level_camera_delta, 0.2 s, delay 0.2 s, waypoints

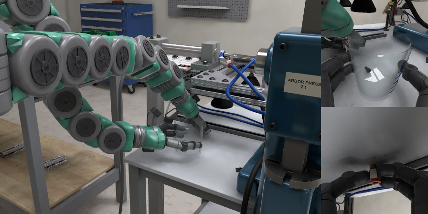R 142 434 965, 55 79 27, -36 -7 93, 12, tips 0 -16 129, 12 12 130, -12 13 131. L 76 403 834, 88 23 42, 43 0 -90, 74, tips 0 49 145, 12 -42 147, -12 -42 147. Camera 445, 0 35 94, 100 0 0

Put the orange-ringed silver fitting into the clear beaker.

R470470500500500500488t500504499i500497500m500495498 L500500500499500501485t500494500i500505500m500506500
